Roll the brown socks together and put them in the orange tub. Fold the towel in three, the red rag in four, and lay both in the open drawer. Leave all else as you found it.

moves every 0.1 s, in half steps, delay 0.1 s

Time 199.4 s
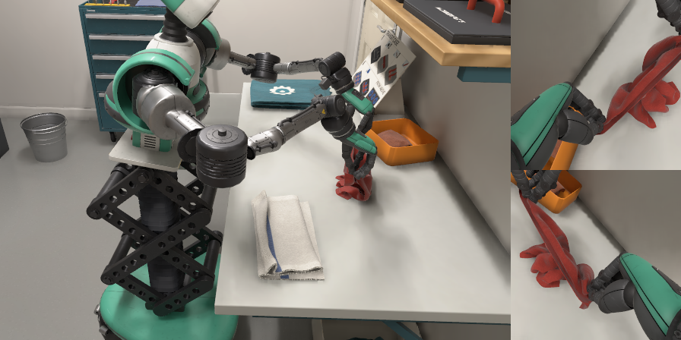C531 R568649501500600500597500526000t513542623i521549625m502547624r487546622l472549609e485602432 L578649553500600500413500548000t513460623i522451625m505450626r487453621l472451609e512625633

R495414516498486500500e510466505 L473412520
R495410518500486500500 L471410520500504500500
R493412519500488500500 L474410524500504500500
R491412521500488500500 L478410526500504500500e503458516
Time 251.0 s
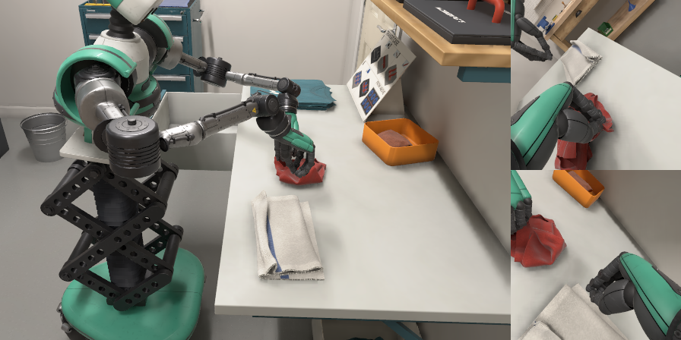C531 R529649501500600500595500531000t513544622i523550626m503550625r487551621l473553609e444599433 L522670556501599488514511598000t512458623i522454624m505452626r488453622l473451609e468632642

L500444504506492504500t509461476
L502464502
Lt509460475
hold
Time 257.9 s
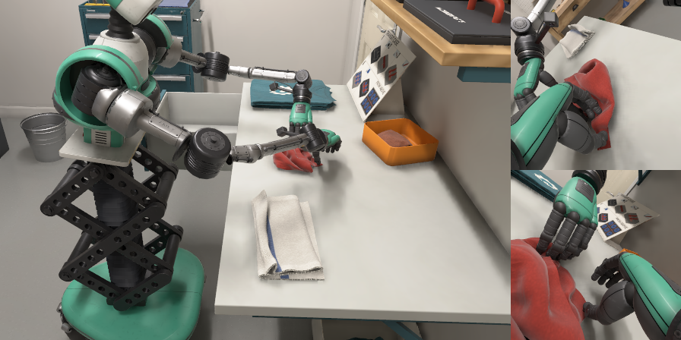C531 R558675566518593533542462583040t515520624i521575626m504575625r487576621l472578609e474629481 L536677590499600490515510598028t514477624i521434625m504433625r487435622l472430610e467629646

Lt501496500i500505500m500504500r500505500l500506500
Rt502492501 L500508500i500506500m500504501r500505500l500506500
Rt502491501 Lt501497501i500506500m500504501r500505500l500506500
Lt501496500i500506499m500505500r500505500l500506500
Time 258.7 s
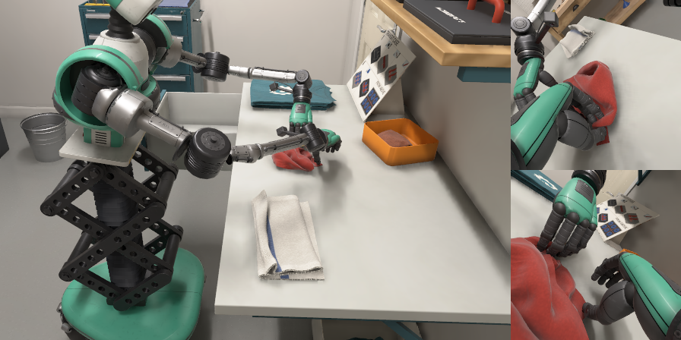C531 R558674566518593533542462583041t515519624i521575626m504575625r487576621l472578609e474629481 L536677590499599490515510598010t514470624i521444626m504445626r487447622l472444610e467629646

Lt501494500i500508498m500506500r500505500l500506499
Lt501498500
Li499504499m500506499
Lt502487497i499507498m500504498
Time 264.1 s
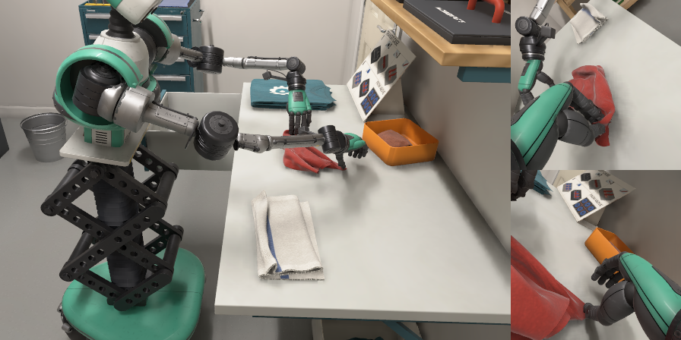C531 R577675560524593529558463572041t514520624i521575626m504575625r487576621l472578609e478624496 L535668597501600500494500600000t514465624i522449626m505449627r487453622l472451609e462626655

R482510499 L484502500e490494514 B509500500
R478510501t501495500 L480500503 B511500500
R474510501t501494500 L478500501 B512500500
R472512501 L476502501 B513500500
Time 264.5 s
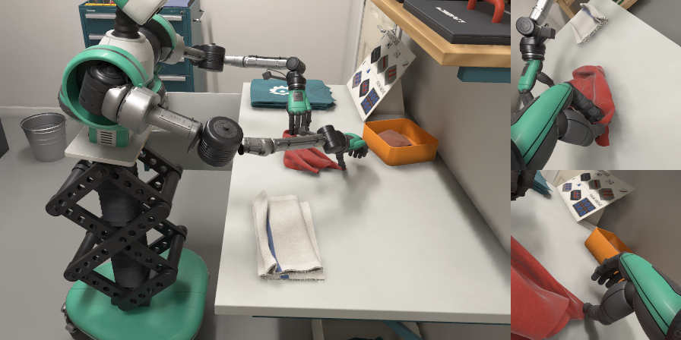C531 R578674560524593529558462572041t514519624i521575626m504575625r487576621l472578609e481625489 L535668597501600500494500600000t514465624i522449626m505449627r487453622l472451609e463625658

R468510501500500502500 L472502501 B515500500
R466510501t501494501 L470502503 B516500500
R466510501 L468502501 B516500500
R464510499t501494501 L468500501 B516500499
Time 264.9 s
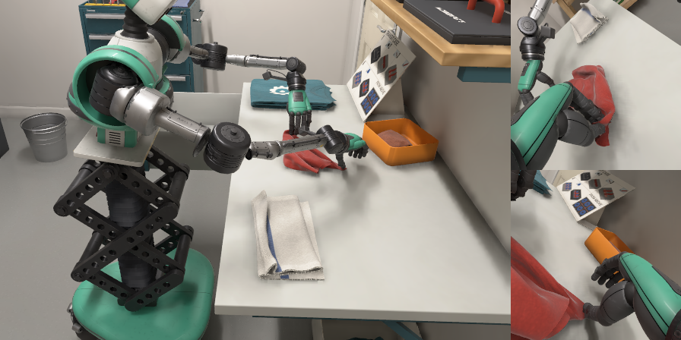C531 R578674560524593529559462572041t515519624i521575626m504575625r487576621l472578609e485625481 L535669597501600500494500600000t514465624i522449626m505449627r487453622l472451609e465625661

R462510501 L468498501 B517500499
R464510501 L468500501 B517500500
R466510499t500493501e493490470 L470502501 B517500500
R466512499t500493501 L470502501 B516500500
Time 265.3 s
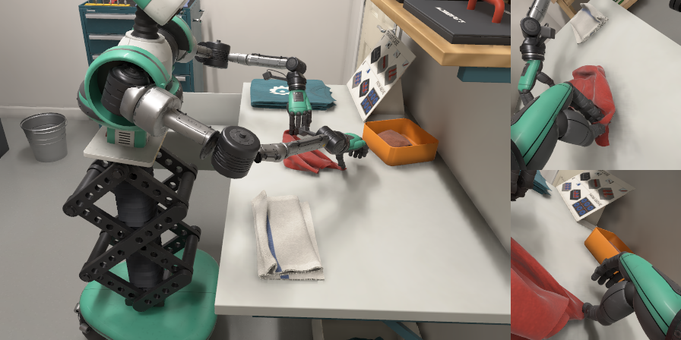C531 R578674559524593529559462572041t516519624i521575626m504575625r487576621l472578609e490623474 L535669597501600500494500600000t514465624i522449626m505449627r487453622l472451609e467624665

R468512501 L472500501 B515500500
R470512501 L474500503 B513500500
R472512499 L476500501 B512500500
R474512499 L480500501 B511500500
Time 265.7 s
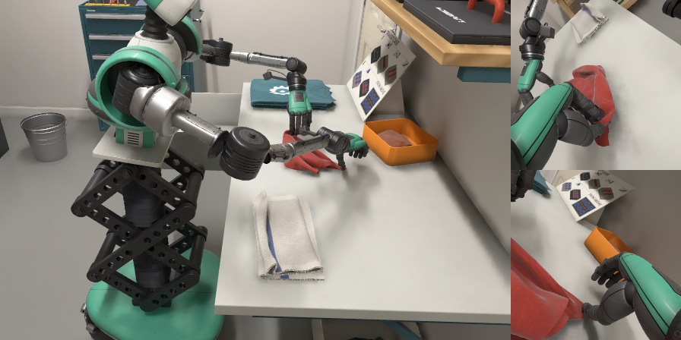C531 R578674559524593529559462572042t516519624i521575626m504575625r487576621l472578609e495621469 L535669597500600500494500600000t514465624i522449626m505449627r487453622l472451609e469623668

R478512499 L484500500 B509500500
R484512498 L488500500 B507500500
R488512498t499493500 L490500500 B505500500
hold
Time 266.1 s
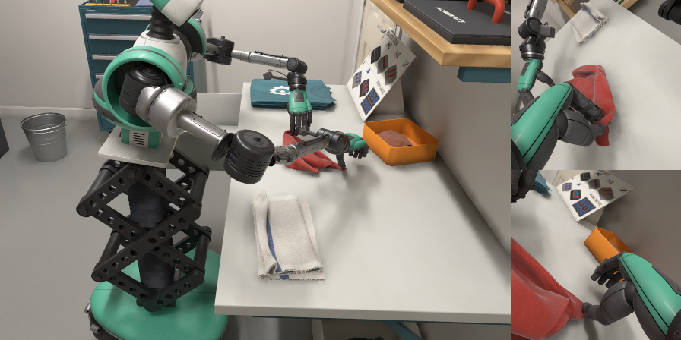C531 R578674559524593529558462572041t516519624i521575626m504575625r487576621l472578609e498622466 L535669597500600500495500600000t514465624i522449626m505449627r487453622l472451609e470621670

R496512498t498492500
hold
R498510498
hold
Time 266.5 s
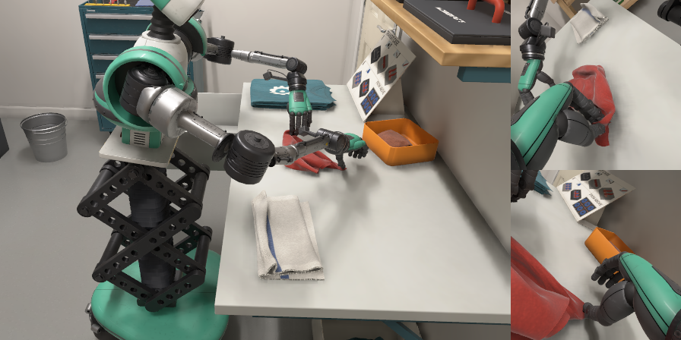C531 R578675560524593529558462572041t515519624i521575626m504575625r487576621l472578609e498622466 L535669597500600500495500600000t514465624i522449626m505449627r487453622l472451609e470621670

hold
R500500500t500491501
R504502504500498500500
R516504516500494500500
R525510525500490500500t500496501
R529510533500488500500t499498501
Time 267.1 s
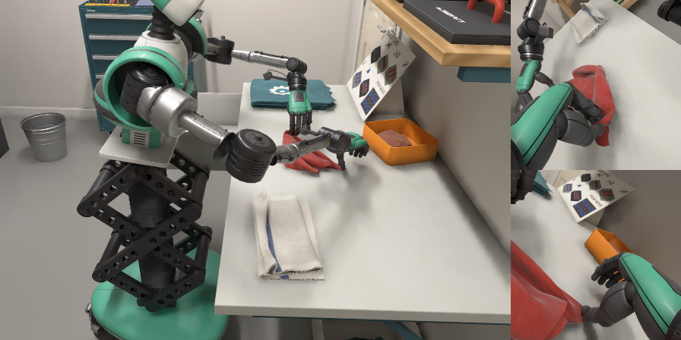C531 R579674561523593529557462573046t515514624i521575626m504575625r487576621l472578609e499621467 L535669597500600500495500600000t514465624i522449626m505449627r487453622l472451609e470621670

R527512535500488500500t499499501
R527512537500488500500t499500500
R525512537500490500500t499500500
R523510537500490498500t499500500
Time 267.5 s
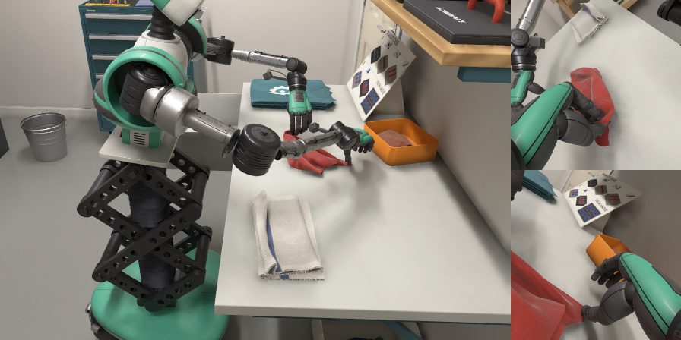C531 R585674568520593531551463578045t515515625i521575626m504575625r487576621l472578609e502624478 L535669597500600500495500600000t514465624i522449626m505449627r487453622l472451609e470621670

R517510532500490498500
R511510520t499499500
hold
R500508500t500499500
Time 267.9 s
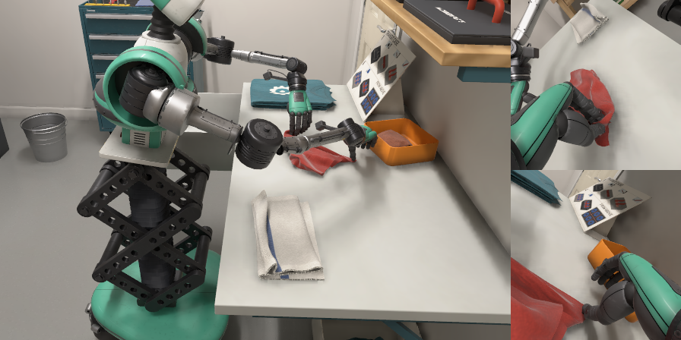C531 R588674574518593532547463580043t515518625i521575626m504575625r487576621l472578609e504625489 L535669597500600500495500600000t514465624i522449626m505449627r487453622l472451609e470621670

R500508498502500500500
hold
hold
Rt499497500
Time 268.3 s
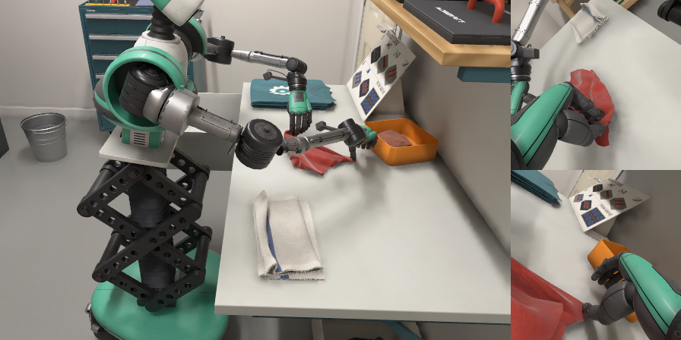C531 R588674574518593532546463580041t515519624i521575626m504575625r487576621l472578609e504626489 L535669597500600500495500600000t514465624i522449626m505449627r487453622l472451609e470621670

R498498502
R494474502
R490452500498504500500t500497500e509462468
R486446498496516502500t501500500 L500500500
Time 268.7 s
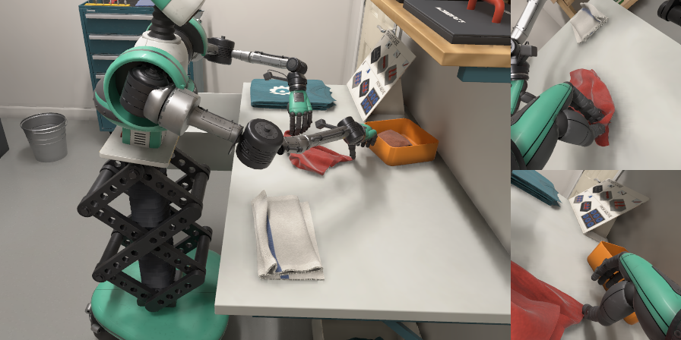C531 R588671574518593532547463580044t514517624i521575626m504575625r487576621l472578609e504625488 L536669597500600500495500600000t514465624i522449626m505449627r487453622l472451609e470621670

R482462499494528506500t501501500 L500502498
R482480499494536510500t500502500e507458478
R486490498494538510500e502482488 L502504498
R488494498494544510500t500501500e500500498
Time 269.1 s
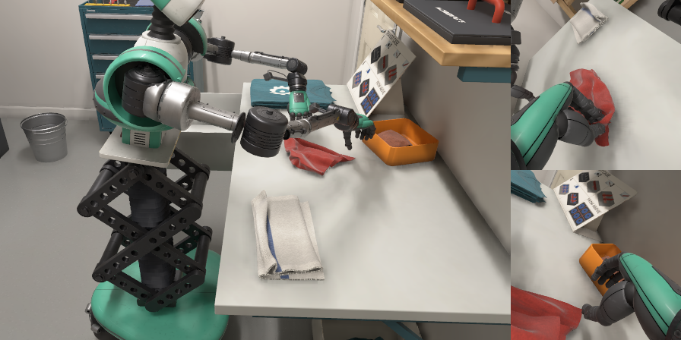C531 R584665574520595525563468571043t515517624i521575626m504575625r487576621l472578609e506613481 L536669597500600500495500600000t514465624i522449626m505449627r487453622l472451609e470622670

R488492498492550510500e500502508 L502504498
R484492498490556510500e503504520 L502504498
R484492498490558510500e507502532 L502504498
R486496498492558512500e509498542 L502504500500498500500
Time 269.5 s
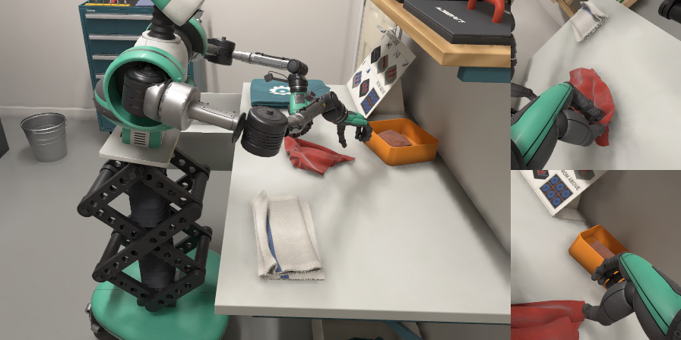C531 R582663573520597514583475549043t515518624i521575626m504575625r487576621l472578609e506614482 L536670596500600500495500600000t514465624i522449626m505449627r487453622l472451609e471622669

R488498500492558514500 L502506500500496500500
R488500500494558514500 L502506498500492500500
R490504500498558514500 L502504496500490500500
R492506500500558514500 L504504496500488500500
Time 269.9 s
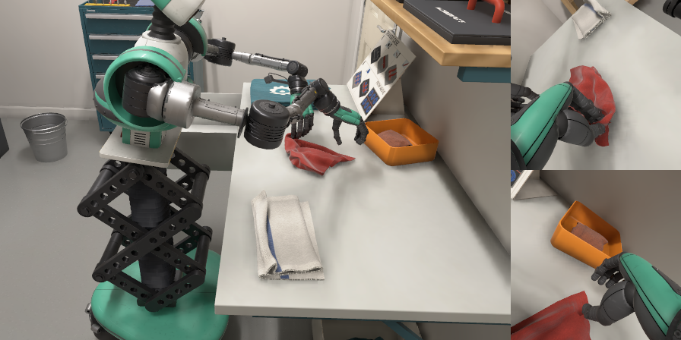C531 R579663572515599503598485512043t515518624i521575626m504575625r487576621l472578609e508613491 L537671596500600500492500600000t514465624i522449626m505449627r487453622l472451609e471622669

R492506500500558514500 L504504498500486500500
R492508500498556514500e498490570 L504506498500486500500
R492508500498556514500e496486572 L504504498500486500500
R494504500500546510500e494488562 L504504498500490500500
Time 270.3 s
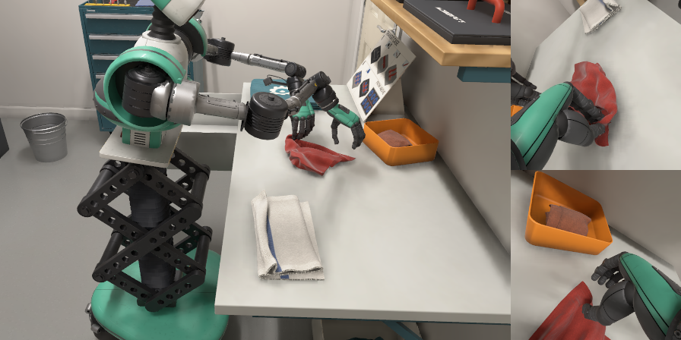C531 R577665572505600500594495467043t515518624i521575626m504575625r487576621l472578609e508614504 L538672596500600500481500598000t514464624i522449626m505449627r487453622l472451609e470622670

R496502500500526506500 L502502500500494500500i496527485
hold
hold
hold
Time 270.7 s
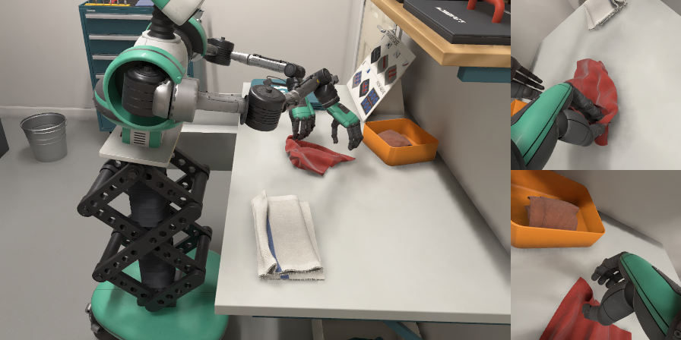C531 R576665572501600499587499451043t515518624i521575626m504575625r487576621l472578609e507612512 L538673595500600500477500597000t514464624i522449626m505449627r487453622l472451609e470622670

R498522504500506500500
R498542508500512502500
R496548508502510502500
R498540504502506502500
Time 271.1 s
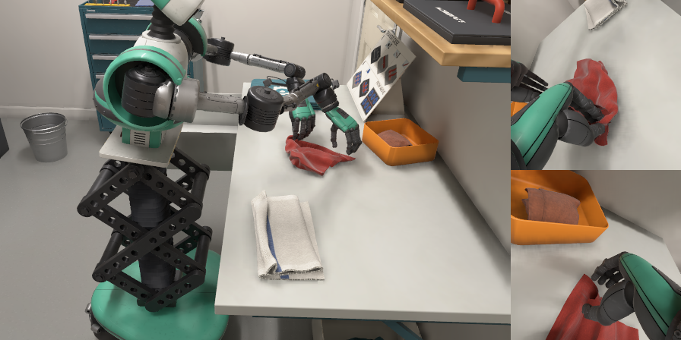C531 R576670573500600500585500447043t515518624i521575626m504575625r487576621l472578609e506614515 L538673595500600500477500597000t514464624i522449626m505449627r487453622l472451609e469622670

R498532502
R498526500
R500514500
R500506500
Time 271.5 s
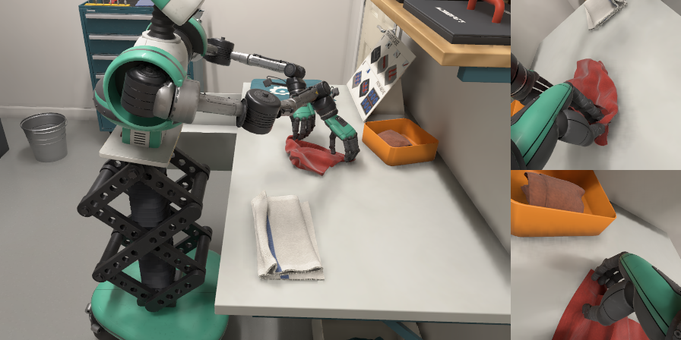C531 R576676573500600500584500446042t515518624i521575625m504575625r487576621l472578609e504617518 L538673595500600500478500597000t514464624i522449626m505449627r487453622l472451609e469622670

hold
hold
Rt500505500i500495500m500495500r500495500l500496500
hold
Rt500505500r500495500l500496500
